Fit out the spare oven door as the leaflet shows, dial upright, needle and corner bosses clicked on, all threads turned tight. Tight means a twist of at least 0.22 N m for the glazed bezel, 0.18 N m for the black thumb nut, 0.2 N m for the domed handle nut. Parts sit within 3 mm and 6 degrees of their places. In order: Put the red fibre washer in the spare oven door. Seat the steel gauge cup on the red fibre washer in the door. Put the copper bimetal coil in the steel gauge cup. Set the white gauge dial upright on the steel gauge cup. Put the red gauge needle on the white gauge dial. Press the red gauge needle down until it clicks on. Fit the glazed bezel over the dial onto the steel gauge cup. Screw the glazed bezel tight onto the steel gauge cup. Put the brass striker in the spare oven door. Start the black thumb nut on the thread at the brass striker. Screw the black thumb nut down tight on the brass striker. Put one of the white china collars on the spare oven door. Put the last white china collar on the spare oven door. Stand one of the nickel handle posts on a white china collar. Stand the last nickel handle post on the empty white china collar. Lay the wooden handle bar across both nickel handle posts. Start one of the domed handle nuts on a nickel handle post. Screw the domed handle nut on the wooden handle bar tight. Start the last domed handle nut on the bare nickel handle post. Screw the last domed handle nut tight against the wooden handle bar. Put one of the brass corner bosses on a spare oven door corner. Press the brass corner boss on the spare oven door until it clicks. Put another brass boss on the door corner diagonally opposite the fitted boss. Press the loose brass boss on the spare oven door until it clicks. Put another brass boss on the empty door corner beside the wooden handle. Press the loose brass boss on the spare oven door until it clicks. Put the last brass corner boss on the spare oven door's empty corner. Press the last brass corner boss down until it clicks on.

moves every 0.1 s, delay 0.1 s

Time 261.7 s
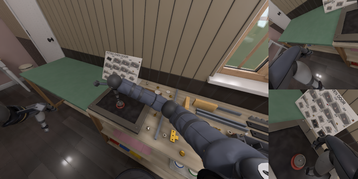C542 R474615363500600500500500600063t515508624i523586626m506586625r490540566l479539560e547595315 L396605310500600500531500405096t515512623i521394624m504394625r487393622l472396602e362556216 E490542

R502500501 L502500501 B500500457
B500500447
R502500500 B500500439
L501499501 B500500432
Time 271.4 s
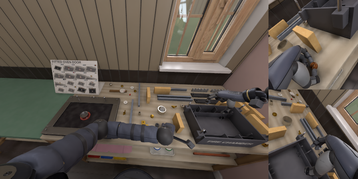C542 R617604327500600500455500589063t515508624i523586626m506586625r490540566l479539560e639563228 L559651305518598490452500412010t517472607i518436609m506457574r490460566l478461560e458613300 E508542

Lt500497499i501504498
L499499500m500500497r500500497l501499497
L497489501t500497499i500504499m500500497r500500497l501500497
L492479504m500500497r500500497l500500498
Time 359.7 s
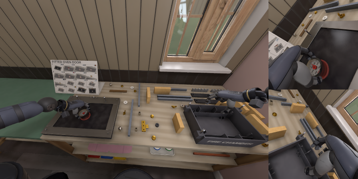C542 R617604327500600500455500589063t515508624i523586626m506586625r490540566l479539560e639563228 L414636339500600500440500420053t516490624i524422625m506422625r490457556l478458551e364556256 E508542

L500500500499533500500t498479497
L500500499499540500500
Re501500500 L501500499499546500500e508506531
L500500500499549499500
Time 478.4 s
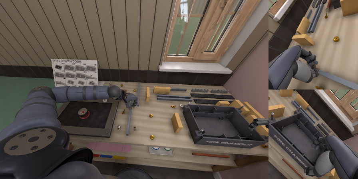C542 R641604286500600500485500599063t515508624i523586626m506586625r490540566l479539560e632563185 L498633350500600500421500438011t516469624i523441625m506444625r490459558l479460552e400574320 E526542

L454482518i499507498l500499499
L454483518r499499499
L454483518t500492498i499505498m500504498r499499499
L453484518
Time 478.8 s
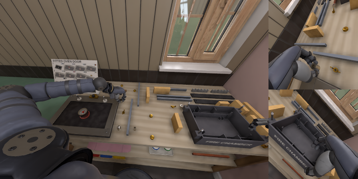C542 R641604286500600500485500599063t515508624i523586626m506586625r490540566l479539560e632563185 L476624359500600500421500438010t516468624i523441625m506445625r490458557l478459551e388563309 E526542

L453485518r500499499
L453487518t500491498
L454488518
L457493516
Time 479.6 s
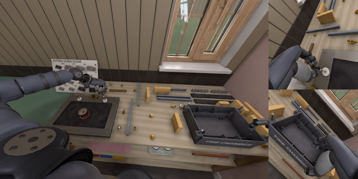C542 R641604286500600500485500599063t515508624i523586626m506586625r490540566l479539560e632563185 L442619372500600500421500438011t515469624i523441625m506445625r490457556l478458551e379553295 E526542

hold
hold
hold
hold
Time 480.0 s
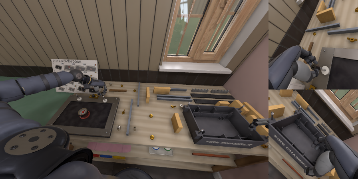C542 R641604286500600500485500599063t515508624i523586626m506586625r490540566l479539560e632563185 L442621372500600500421500438011t515469624i523441625m506445625r490457556l478458551e379553295 E526542

hold
L501500501
L502501501
L502502501
L501504501
L500506500t499490497i500504499m500503499
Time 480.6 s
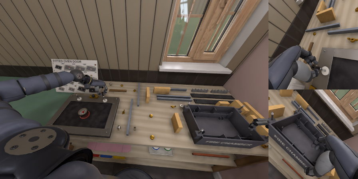C542 R641604286500600500485500599063t515508624i523586626m506586625r490540566l479539560e632563185 L442621372500600500421500438011t515469624i523441625m506445625r490457556l478458551e379554296 E526542

L500506500
L500506500
L500505500
L500505500
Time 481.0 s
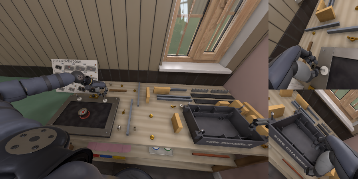C542 R641604286500600500485500599063t515508624i523586626m506586625r490540566l479539560e632563185 L442624373500600500421500438011t514468624i524441625m506444626r490457556l478458551e379554296 E526542

L500505500
L500506500
L500506500
L500506500
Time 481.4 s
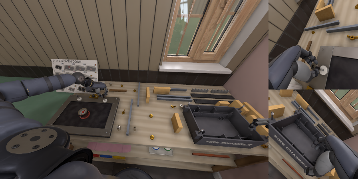C542 R641604286500600500485500599063t515508624i523586626m506586625r490540566l479539560e632563185 L442626373500600500421500438011t514468624i524441625m506444626r490457556l478458551e379555297 E526542

L500505500
L500505500
L500506500
L500506500t501491498m500505498
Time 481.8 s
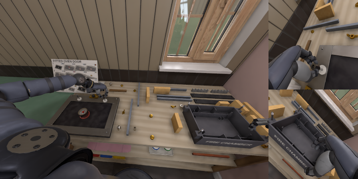C542 R641604286500600500485500599063t515508624i523586626m506586625r490540566l479539560e632563185 L442628373500600500421500438011t514468624i524441625m506444626r490457556l478458551e380555298 E526542

L500506500
L501505500
L501505500
L500506500
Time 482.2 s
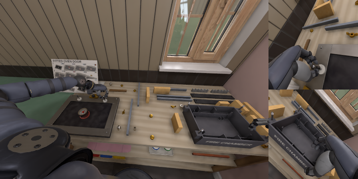C542 R641604286500600500485500599063t515508624i523586626m506586625r490540566l479539560e632563185 L442631373500600500421500438011t515468624i524441625m506444626r490457556l478458551e380556298 E526542

L500506500
L500506500
L500505500
L500505500
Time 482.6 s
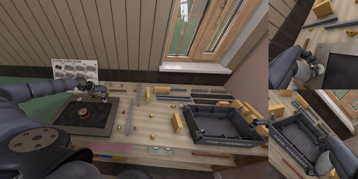C542 R641604286500600500485500599063t515508624i523586626m506586625r490540566l479539560e632563185 L442634373500600500421500438011t515468624i524441625m506444626r490457556l478458551e380556299 E526542

L500505500
hold
hold
hold
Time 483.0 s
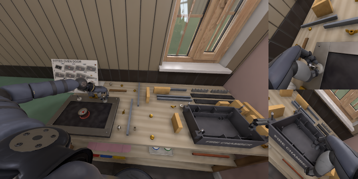C542 R641604286500600500485500599063t515508624i523586626m506586625r490540566l479539560e632563185 L442636373500600500421500438011t515468624i524441625m506444626r490457556l478458551e381557299 E526542

Lt501494498i499503499m500503499
Lt500499500i500501500m500501500
Lt500501500i500499500m500499500
Lt500502500i500497500m500497500
Lt500503500i500496500m500496500
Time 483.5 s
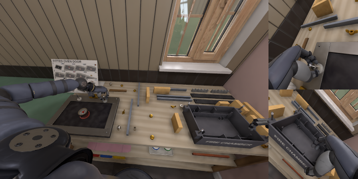C542 R641604286500600500485500599063t515508624i523586626m506586625r490540566l479539560e632563185 L442636373500600500421500438013t515470625i524440625m506443626r490457556l478458551e381557299 E526542

Lt500506500i500494500m500491500r500501501l500501501
Lt500508500i500491500m500487500r500503503l501502503
Lt500505500i500492500r500502506l501502505
hold
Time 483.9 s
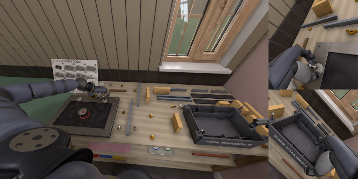C542 R641604286500600500485500599063t515508624i523586626m506586625r490540566l479539560e632563185 L442636373500600500421500438030t515477625i524432625m506432626r490460558l478460553e381557299 E526542

Lr500500503
Lr500500502l500500502
Lr500500502
L500496500r500500502l500500502
L500486499r500500502
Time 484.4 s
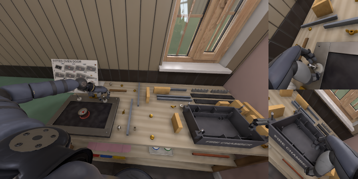C542 R641604286500600500485500599063t515508624i523586626m506586625r490540566l479539560e632563185 L442636373500600500421500438035t515478625i524429625m506428626r490460563l478461557e381557299 E526542

L501474498500501500500r500500502l500500502
L504463496500503500500r500500502
L512464489500509500500
L524477478500518500500l501500500
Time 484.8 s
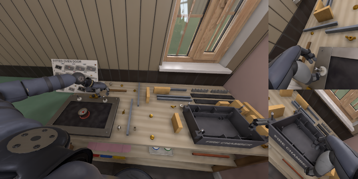C542 R641604286500600500485500599063t515508624i523586626m506586625r490540566l479539560e632563185 L444624371500600500419500441035t515478625i524429625m506428626r490460566l478461559e379554297 E526542

L534491468500526500500
L538499465500531500500
L537502466499534500500
L535504468499534500500
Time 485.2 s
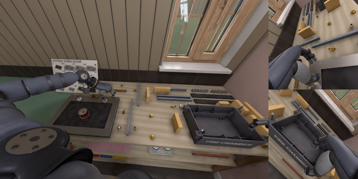C542 R641604286500600500485500599063t515508624i523586626m506586625r490540566l479539560e632563185 L456620360500600501404500471035t515478625i524429625m506428626r490460566l479461559e380555298 E526542

L534505469499534500500
L533505470499534499500e517515525
L532505471500534499500
L532505471500534500500
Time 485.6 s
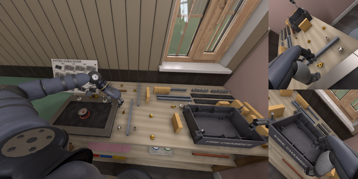C542 R641604286500600500485500599063t515508624i523586626m506586625r490540566l479539560e632563185 L472622344500600500404500528035t515478625i524429625m506428626r490460566l479461559e386561307 E526542

L532507470499534500500
L533507469499534500500
L534508468500533500500e536517529
L535510467500533500500
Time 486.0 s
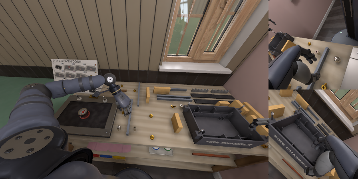C542 R641604286500600500485500599063t515508624i523586626m506586625r490540566l479539560e632563185 L486625331500600500430500571035t515478625i524429625m506428626r490460566l479461559e398569319 E526542

L535512468500531500500
L532515471500526500500
L524517477500519500500
L513519486500511500500
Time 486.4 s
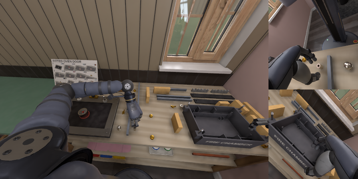C542 R641604286500600500485500599063t515508624i523586626m506586625r490540566l479539560e632563185 L500630318500600500466500594035t515478625i524429625m506428626r490460566l479461559e416577329 E526542

L505517494500505500500
L501509499
hold
L500500500
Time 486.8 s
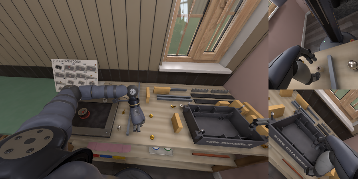C542 R641604286500600500485500599063t515508624i523586626m506586625r490540566l479539560e632563185 L502636315500600500473500596035t515478625i524429625m506428626r490460566l479461559e422582331 E526542

hold
hold
L500510500
L500520500
L500523500e502506499
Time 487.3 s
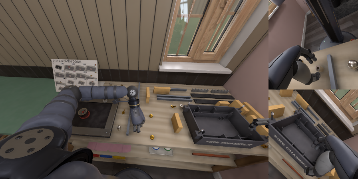C542 R641604286500600500485500599063t515508624i523586626m506586625r490540566l479539560e632563185 L502637315500600500472500596035t515478625i524429625m506428626r490460566l479461559e422582331 E526542

L500519500
L500511499
hold
hold
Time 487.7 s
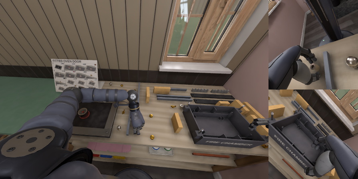C542 R641604286500600500485500599063t515508624i523586626m506586625r490540566l479539560e632563185 L502645315500600500472500596035t515478625i524429625m506428626r490460566l479461559e423584330 E526542

hold
Lt500494500i500505500m500506499
hold
Lt500494500i500505500m500506500
Lt500495500i500505500m500505500
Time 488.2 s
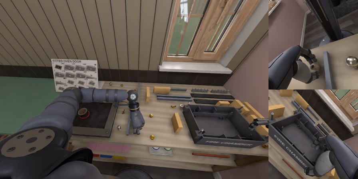C542 R641604286500600500485500599063t515508624i523586626m506586625r490540566l479539560e632563185 L502645315500600500472500596026t515474625i524432625m506433625r490460566l479461559e423584330 E526542

Lt500495500i500505500m500505500
Lt500496500i500505500m500505500
Lt500495500i500505500m500505500
Lt500499500i500505500m500501500
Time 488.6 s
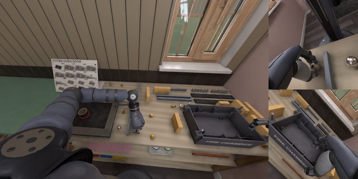C542 R641604286500600500485500599063t515508624i523586626m506586625r490540566l479539560e632563185 L502645315500600500472500596014t515468625i524439625m506439626r490460566l479461559e423584330 E526542

Li500505500
Lt500497499i499501500m500502499
Lt501491498i499502499m500505499r500500499
Lt501486496i499504498m500506498r500500497l500500497
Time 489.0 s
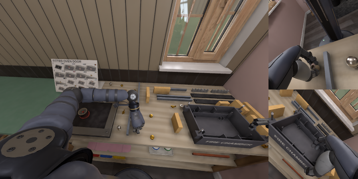C542 R641604286500600500485500599063t515508624i523586626m506586625r490540566l479539560e632563185 L502645315500600500472500596013t515469625i524442626m506439626r490460566l479461559e423584330 E526542

hold
Li499505498m500506497r500500497l501500497
L500494500m500507497r500500497l501499498
L500484500500498500500i498506498r500500497l501499498
